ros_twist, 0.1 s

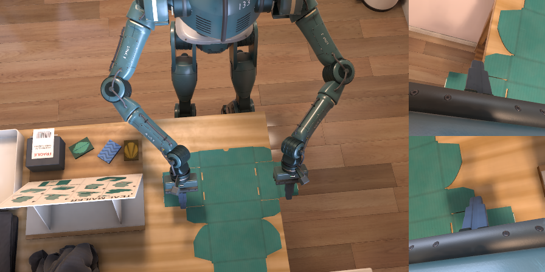R 647 -173 827, 60 1 -80, 2 -100 0, 0. L 643 205 828, 59 1 -81, 3 -100 1, 0. Base. Camera 965 -155 2323, -36 5 -93, 8 100 2

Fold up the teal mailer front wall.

right_twist: {linear: {x: 0.000, y: 0.000, z: 0.000}, angular: {x: 0.00, y: 0.00, z: 0.00}}
right_gripper: {position: 0.000}
left_twist: {linear: {x: 0.000, y: 0.000, z: 0.000}, angular: {x: 0.00, y: 0.00, z: 0.00}}
left_gripper: {position: 0.000}
cmd_vel: {linear: {x: 0.000, y: 0.000}, angular: {z: 0.00}}
